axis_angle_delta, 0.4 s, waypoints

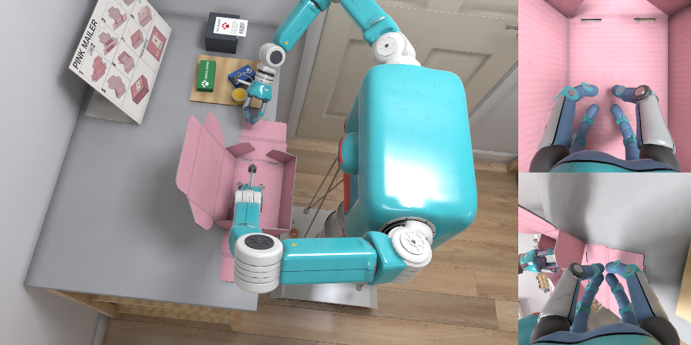R 409 -214 901, 21 72 -66, -72 -35 -60, 8, tips 0 -10 122, 11 0 124, 0 11 123, -11 0 124. L 385 41 872, 1 -46 -89, -72 -62 31, 30, tips 0 22 123, 21 0 123, 0 -21 123, -21 0 123. Base. Camera 365 531 2115, 0 -42 -91, -99 -10 5

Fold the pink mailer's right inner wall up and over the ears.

right position: -7.4 -2.4 0.4; rotation: 0.73 0.14 -0.67 16.3; gripper: 0.9; thumb: 0.0 -0.1 0.0; index: 0.1 0.0 0.0; middle: 0.0 0.1 0.0; ring: 0.0 0.0 0.1
left position: 0.2 0.1 -1.0; rotation: 0.22 -0.16 0.96 0.3; gripper: 3.2; thumb: 0.0 0.0 0.0; index: 0.0 0.0 0.0; middle: 0.0 -0.1 0.1; ring: -1.4 0.0 0.5
base: 0.0 0.0 0.0
